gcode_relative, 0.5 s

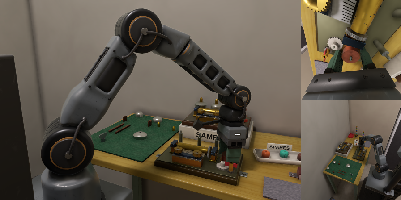R 397 -321 906, 0 0 -100, 85 52 0, 49. Base. Camera -324 -426 1261, 86 45 -25, 46 -89 -1

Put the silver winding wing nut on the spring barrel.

G91 G1 X0.1 Y1.0 Z12.9 A0.0 B0.0 C0.0 S52.2
